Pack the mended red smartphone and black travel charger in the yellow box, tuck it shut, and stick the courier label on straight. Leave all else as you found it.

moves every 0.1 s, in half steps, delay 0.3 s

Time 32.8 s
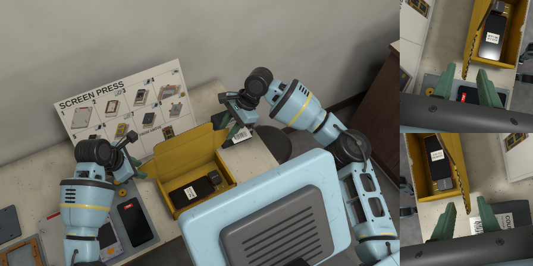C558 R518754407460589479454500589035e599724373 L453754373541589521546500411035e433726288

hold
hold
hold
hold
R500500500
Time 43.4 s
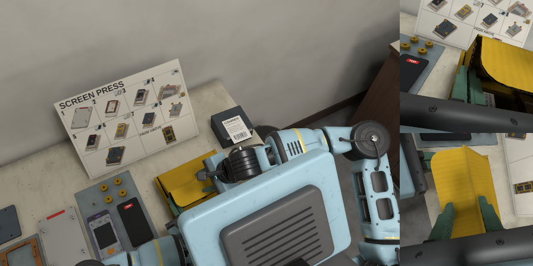C558 R498752363449584518458458580040e602704368 L475770357452522585586494550002e432733287

L500502500500498500540
L500500500500500500540
L500500500500500500540
L500500500500500500539
hold
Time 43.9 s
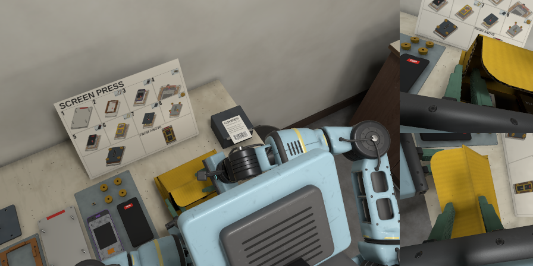C558 R498752363449584517458458581040e602704368 L475770357452522585586494551029e432733287

hold
hold
L501500498
L501498492500498500500
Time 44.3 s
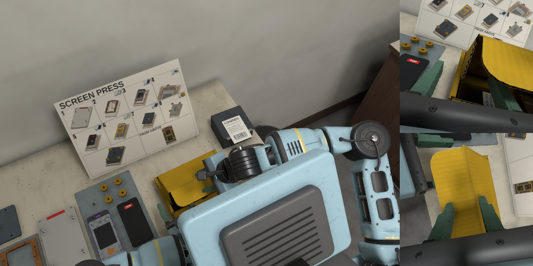C558 R498752363449584517458458581040e602704368 L475770357452522585586494550075e432733287

L502496479500496500500
L504492461500494500500
L491490445500490500500
L459490444498486499500e475494469
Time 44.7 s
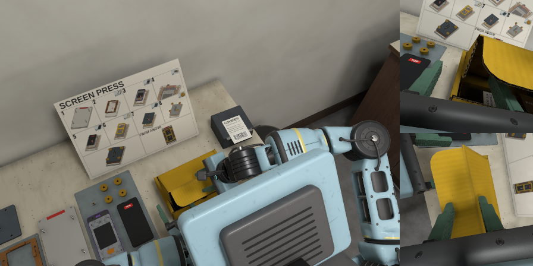C558 R498752363449584517458458581040e602704368 L475770355451522584585494552075e432734287

L427492455495486496500e455484438
L406498483490494494500e443476408
L405502507483502489500e446474396
L420502519480506486500e455474404
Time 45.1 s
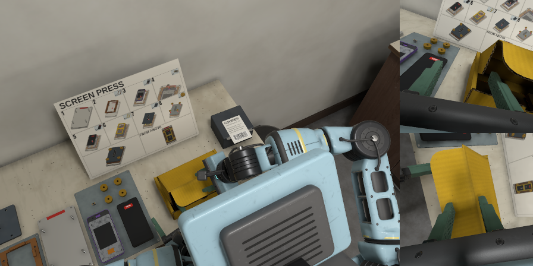C558 R498752363449584517458458581040e602704368 L467767344444524579581494559075e426733280

L446502524479510483500e475478431
L470502529478512479500e487476456
L487500534475512476500
L495496541476510474500
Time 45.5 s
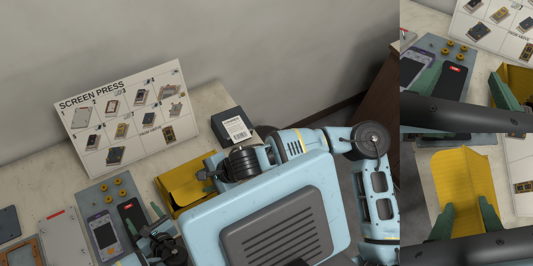C558 R498752363449584518458458581040e602704368 L450768347450540577582494557075e417727261

L500490549476510474500
L507492554476510474500
L509492559476512474500
L513496563476512474500
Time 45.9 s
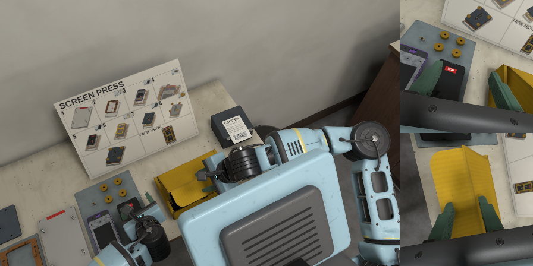C558 R498752363449584518458458581040e602704368 L448768356465562571585489551075e417722259

L518498565477510476500e529484558
L524504565477510476500e533492564
L531510565476512474500e538500568
L537518561476512474500
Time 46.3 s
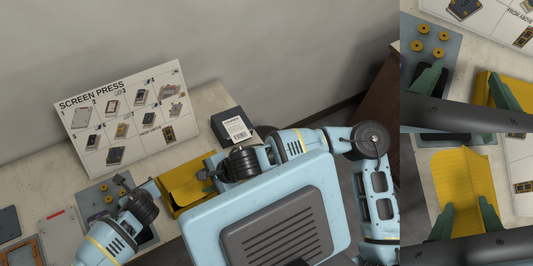C558 R498752363449584517458458581040e602704368 L451767369484579560586482547075e422719269

L542522559477510476500
L547528556477510476500
L551532552475510476500
L556538545475510476500
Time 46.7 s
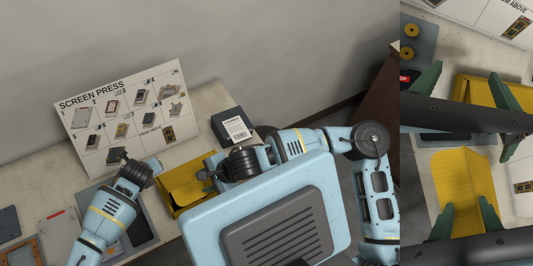C558 R498752363449584517458458581040e602704368 L458770383504590544586474544075e431721285

L556540534479510477500
L551540517479510477500
L542534501484508481500
L529526485491504490500
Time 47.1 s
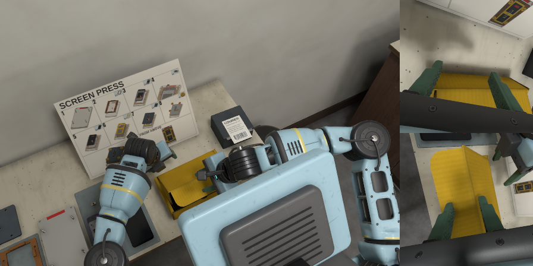C558 R498752363449584517458458581040e602704368 L471778392524593526584466543075e447729302

L514516480e479504488
L506508485e481496488
hold
L501502496
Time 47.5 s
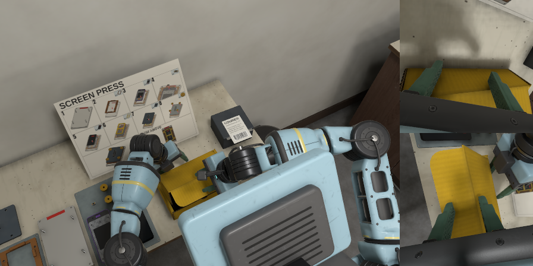C558 R498752363449584517458458581040e602704368 L477784390533593517582463543075e451733304

hold
L501502498
hold
R497502501
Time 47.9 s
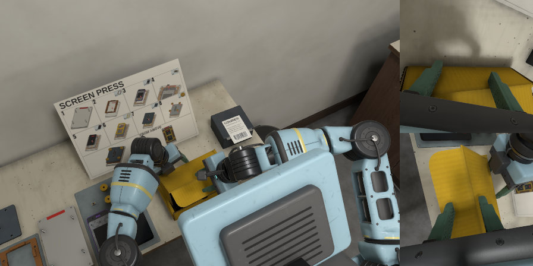C558 R498752363449584517458458581040e602704368 L478784389533593518582463543075e449732303

R497506503
R494514504
R493522508
R489528511
R488532515
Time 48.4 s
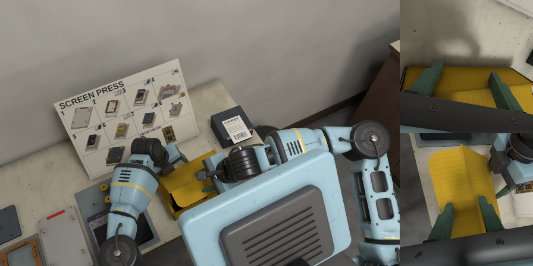C558 R498754364449584517458458581040e602704368 L478784389533593518582463543075e449733303

R487532518
R486530520
R486526520
R490518515
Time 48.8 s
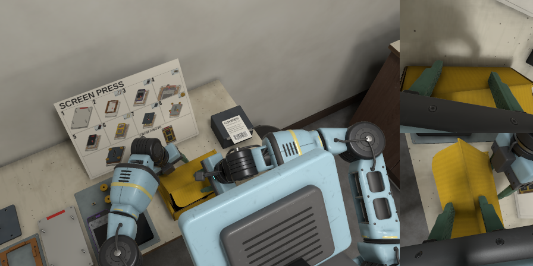C558 R496759366449584517458458581040e600708369 L478784389533593518582463543075e449733303

R493512512
hold
hold
hold
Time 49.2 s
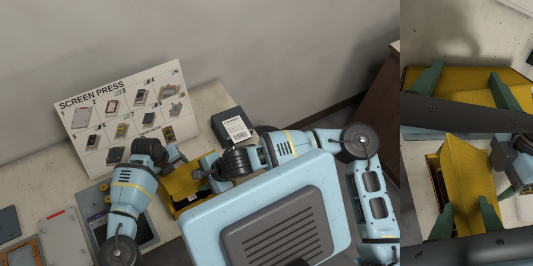C558 R494763369449584517458458581040e599710370 L478784389533593518582463543075e449733303

R496506505
R496512505
R499520502e497506501
R501528498e497506501
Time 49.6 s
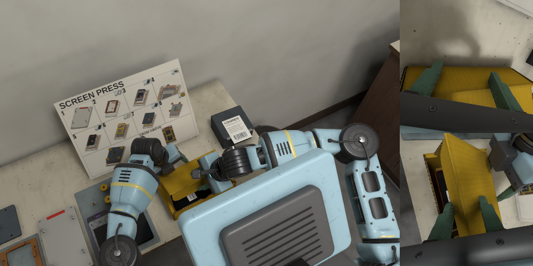C558 R494763369449584517458458581040e598711370 L478784389533593518582463543075e449733303

R502532494e501508503
R505532491
R505526491
R505520493498500499500
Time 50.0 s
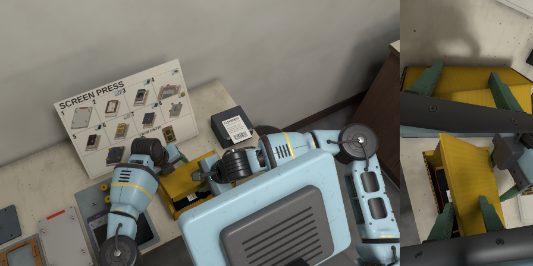C558 R494767369449584518458457580041e598711370 L478784389533593518582463543075e449733303

hold
hold
hold
hold
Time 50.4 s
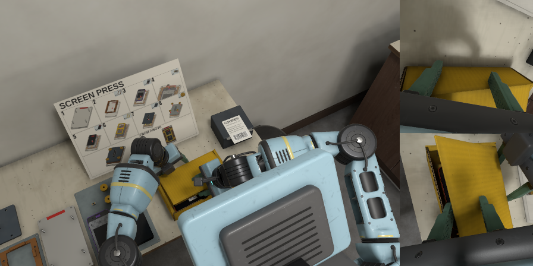C558 R495770367448584518458457580041e599713371 L478784389533593517582463543075e449733303

R505502491498500499526
R508502484
R509502482
R506502490
R504510491
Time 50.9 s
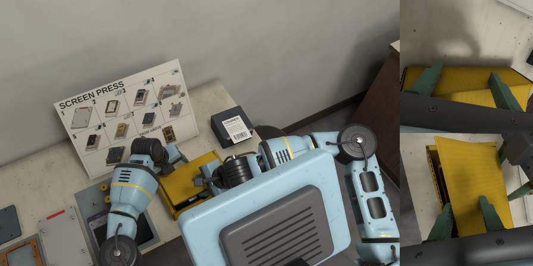C558 R496770366448584518458457580050e600713371 L478784389533593517582463543075e449733303

R503518493
R503524493
R503528493
R503528493
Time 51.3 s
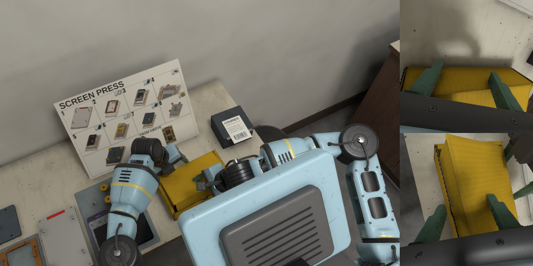C558 R497771364448584518458457580068e600713371 L478784389533593517582463543075e449733303

R502526494e496504500
R501522496e496504500
R501516496
R501512496
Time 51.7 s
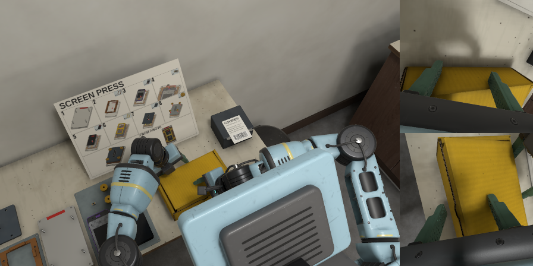C558 R498776363448584518458457580068e600715371 L478784389533593517582463543075e449733303

R501506498
hold
hold
R501496496
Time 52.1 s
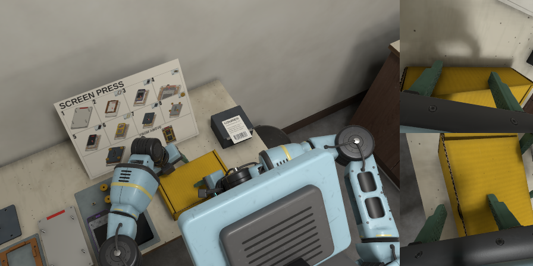C558 R498779363448584518458457580068e599716372 L478784389533593517582463543075e449733303

R505490493
R507474492504500501500
R514458497510498506500
R530446518520494514500
R545442545528492521500
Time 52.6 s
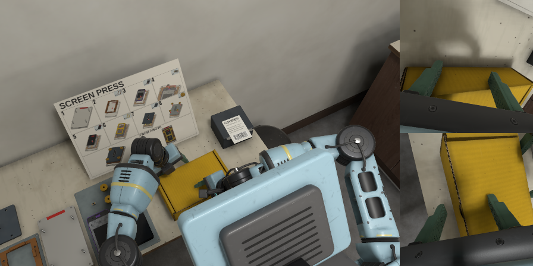C558 R499776361448583518458457580067e600715371 L478784389533593517582463543075e449733303

R553448568533492525500e600504495
R557460582535492526500e606518491
R558474589535492526500e608536488
R557486592535492526500
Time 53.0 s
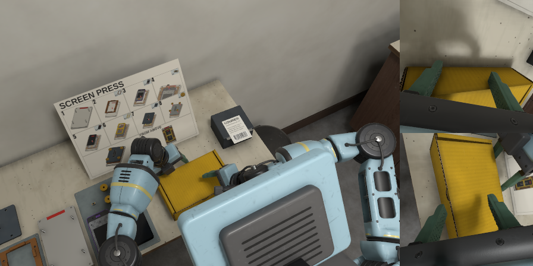C558 R507765370436570531462436567067e617713371 L478784389533593517582463543075e449733303

R555504592535492526500
R554516589535492526500
R551524579532492523500
R549530568530494522500
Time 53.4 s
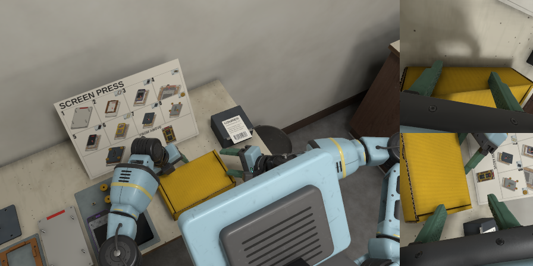C558 R520761389422547542473415545067e639724367 L478784389533593517582463543075e449733303

R544530553527494519500
R538524540522496515500
R531518531518496513500e526558476
R531518527518496515500e521564474
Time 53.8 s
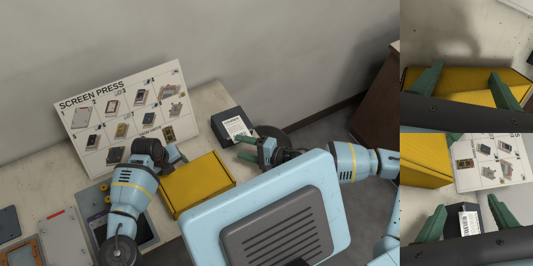C558 R530768404414524545485404524067e652740362 L478784389533593517582463543075e449733303

R527516523517496513500e518572470
R526516521514498509500e512576468
R518508513510498508500e507552477
R509504505e502526488
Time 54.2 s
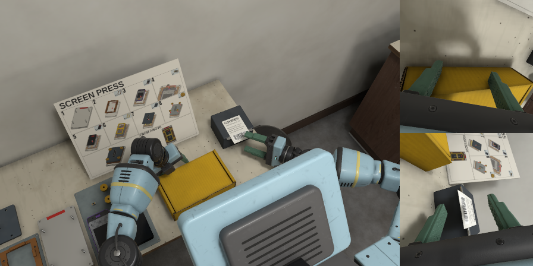C558 R537772410411510544494401511067e656754356 L478784389533593517582463543075e449733303

R500500500502500501500e499508497 L500500500
Re498504499
hold
hold
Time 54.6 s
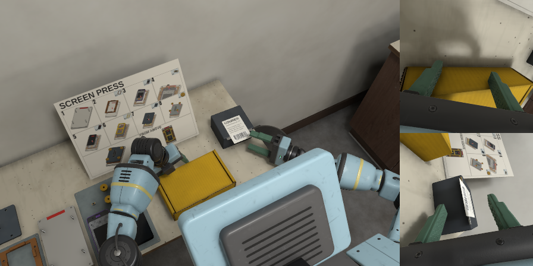C558 R539773411410505543497400506067e657761353 L478784389533593517582463543075e449733303

R494500504500500500468
R489500506
R481502510
R476502512
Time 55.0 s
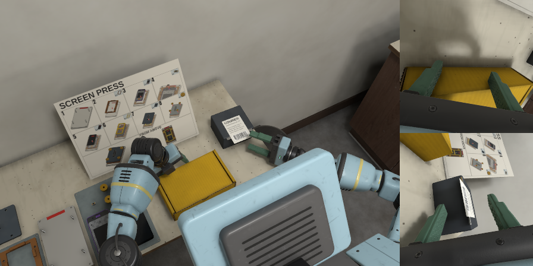C558 R539773412410505543497400506057e657761353 L478784389533593517582463543075e449733303

R479502511
R486502508500502500500
hold
hold
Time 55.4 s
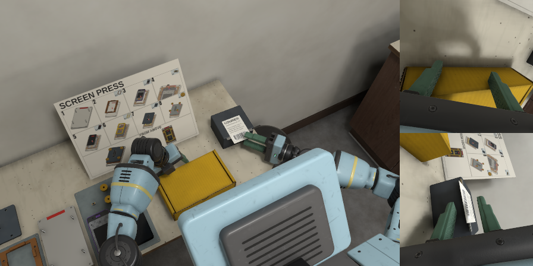C558 R535774414410505543497400506035e653762356 L478784389533593517582463543075e449733303

R500500500
hold
R500500500500500500465
hold
hold
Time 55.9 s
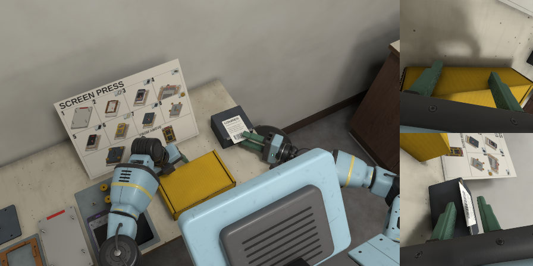C558 R534774414410505544497400506035e652762357 L478784389533593517582463543075e449733303

hold
hold
R500496500
R500490500
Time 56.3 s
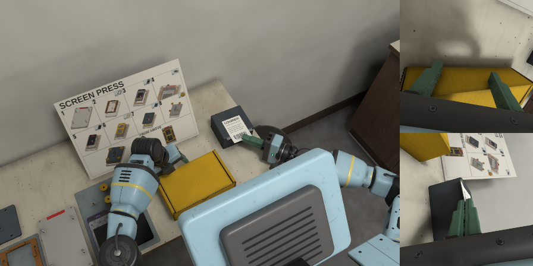C558 R534774414410505544497400506000e652762357 L478784389533593517582463543075e449733303

R500476500
R496464494
R482462474500498500500
R465470452
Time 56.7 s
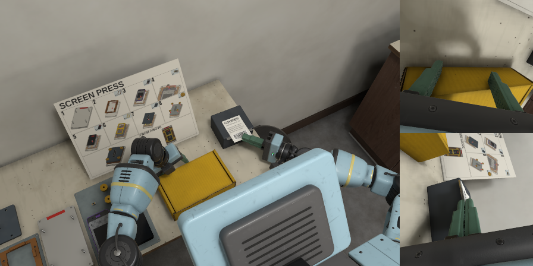C558 R534771415410506544497400506000e652759358 L478784389533593517582463543075e449733303

R451484437500498500500
R445496425500496500500
R443502420498496499500
R443504420498496499500e457498522
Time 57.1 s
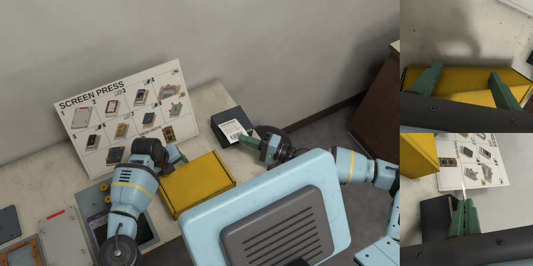C558 R527765406410505543497400506000e650752361 L478784389533593517582463543075e449733303

R440504421500494500500e450502524
R440504421e445510522
R441506420500496500500e439514520
R442506422500496500500e435514518
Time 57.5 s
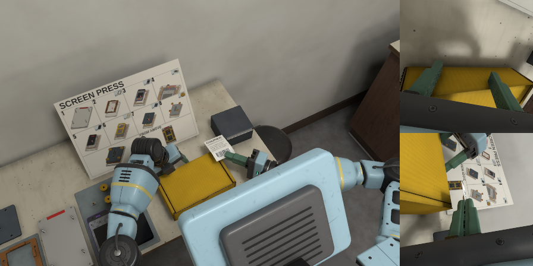C558 R514765388409505540497400506000e641752366 L478784389533593517582463543075e449733303

R449506431500496500500
R458502443500496500500
R472504461
R484502479
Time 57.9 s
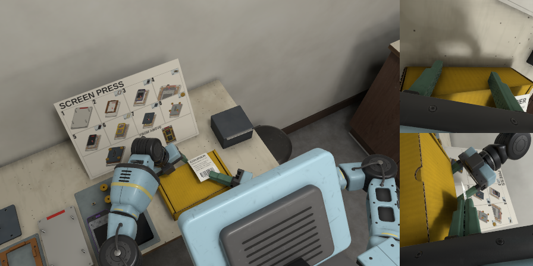C558 R502766372407505537497400506000e628755369 L478784389533593517582463543075e449733303

R495500492
hold
hold
R500502500 L499494502500500500460
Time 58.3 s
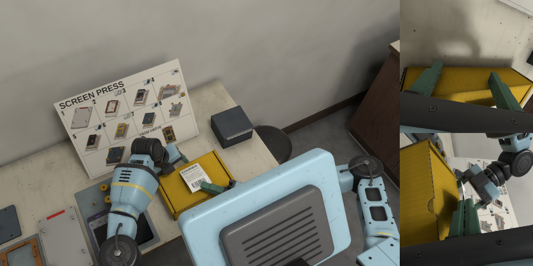C558 R498767366407505537497400506000e622757370 L478784389533593517582463543075e449733303

R499506502 L499484504500500500460
R499510504 L495464509499500504460
R499514504 L494448510495500509472
R500516504 L507444503488498519500
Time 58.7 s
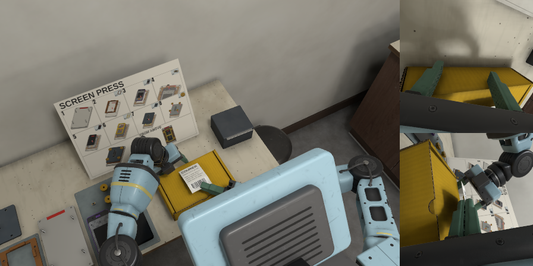C558 R498767366407505537497400506000e622757370 L477783390533593517582463543058e450732304

R500516504 L524452488485498528500
R499510504 L544472470483498532500
R497506501 L554494459484498530500e524466505
L546510464486498525500e524476509
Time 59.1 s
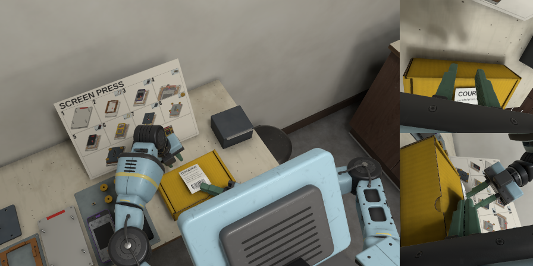C558 R498771367407505537497400506000e622759369 L479772390520597511586477546030e458724308

L530516477488500519500
L513516488
L504512495
R500500500 L498508499500500500500
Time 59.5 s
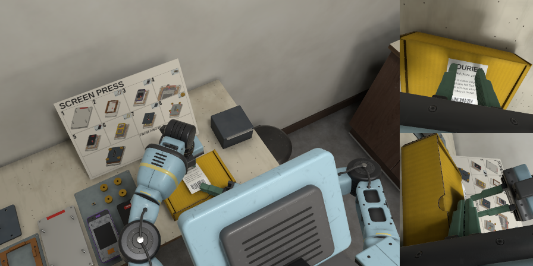C558 R497771367407505536497400506000e622760369 L488773383501600501588499548030e463719309

hold
hold
hold
hold
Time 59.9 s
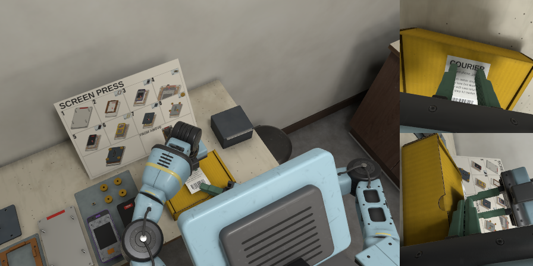C558 R497771367407505536497400506000e622760369 L489774382500600500588500547030e464720309

L500504500
L500508500
L500510500
L500512500
L500512500
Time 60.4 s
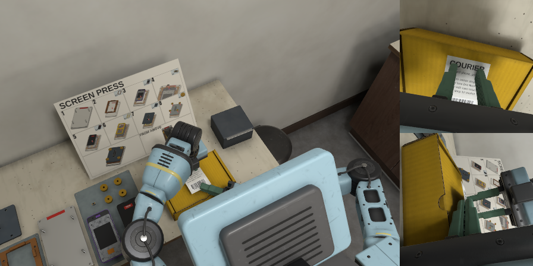C558 R497771367407505536497400506000e622760369 L489775382500600500588500547030e463720309

L500500500
hold
hold
hold
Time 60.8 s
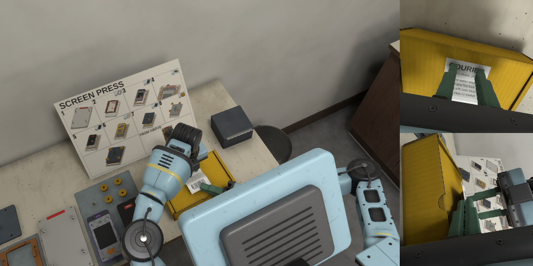C558 R497771368407506537497400506000e622760369 L489776382500600500588500547030e463721309

hold
hold
R500498500500500500514 L499502502
R500496500 L499504502
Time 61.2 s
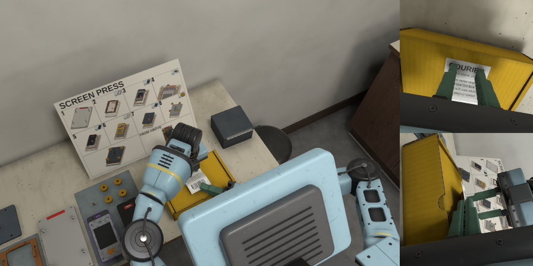C558 R497771368407505536497400506000e622760369 L489776382500600500588500547030e463721309

R500494500
hold
R504498500
R512498496
R521498491
